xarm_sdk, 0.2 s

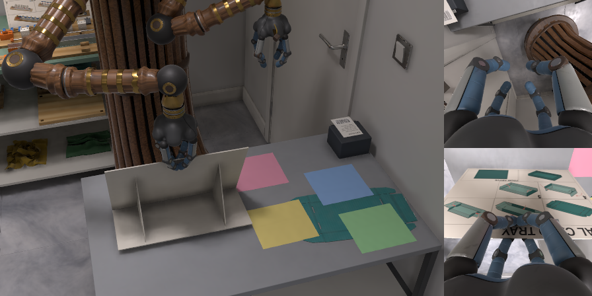R 493 -423 252, -1 1 -100, 98 21 -1, 6, tips 0 -15 176, 12 -5 174, 0 10 179, -10 1 179. L 357 192 280, 0 0 -100, 0 -100 0, 55, tips 0 37 179, 37 0 179, 0 -37 179, -37 0 179. Base. Camera 1413 -1260 1296, -52 58 -62, 75 66 -1
right.set_servo_cartesian([493.4, -423.1, 252.1, -179.5, -0.6, 101.9])
right.set_gripper_position(25)
right.move_thumb(0.0, -15.1, 176.1)
right.move_index(11.8, -4.8, 173.5)
right.move_middle(-0.2, 10.3, 178.9)
right.move_ring(-9.7, 0.5, 178.7)
left.set_servo_cartesian([357.0, 192.0, 279.8, -179.9, 0.1, 0.0])
left.set_gripper_position(239)
left.move_thumb(0.0, 37.1, 178.8)
left.move_index(36.6, 0.0, 178.7)
left.move_middle(0.0, -37.3, 178.8)
left.move_ring(-37.3, 0.0, 178.8)
base.move(0.0, 0.0, 0.0)

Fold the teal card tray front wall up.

right.set_servo_cartesian([488.5, -433.2, 252.0, -179.8, 0.0, 102.1])
right.set_gripper_position(0)
right.move_thumb(-1.0, 2.8, 164.0)
right.move_index(-5.2, 12.2, 162.5)
right.move_middle(-4.1, -28.8, 146.9)
right.move_ring(28.3, -2.5, 146.7)
left.set_servo_cartesian([357.0, 191.9, 279.8, -179.9, 0.1, 0.0])
left.set_gripper_position(236)
left.move_thumb(0.0, 37.0, 178.8)
left.move_index(36.9, 0.0, 178.9)
left.move_middle(0.0, -36.9, 178.9)
left.move_ring(-36.9, 0.0, 178.9)
base.move(0.0, -0.1, 0.0)
